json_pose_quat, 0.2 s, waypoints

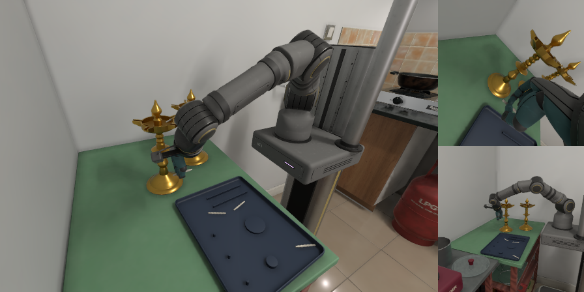R 541 59 140, 1 0 -100, -5 -100 -1, 0, tips 15 32 90, 16 45 91, 6 37 54. Base. Camera 664 483 467, -44 -76 -48, -88 48 4
{"arm": {"position": [0.541, 0.059, 0.140], "rotation": [0.002, -1.000, 0.025, -0.005], "gripper": 0.000, "thumb": [0.015, 0.032, 0.090], "index": [0.016, 0.045, 0.091], "middle": [0.006, 0.037, 0.054]}, "base": [0.000, 0.000, 0.000]}

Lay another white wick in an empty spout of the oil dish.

{"arm": {"position": [0.565, 0.049, 0.185], "rotation": [0.005, -0.998, -0.050, -0.033], "thumb": [0.015, 0.034, 0.089], "index": [0.016, 0.042, 0.090], "middle": [0.005, 0.037, 0.055]}}
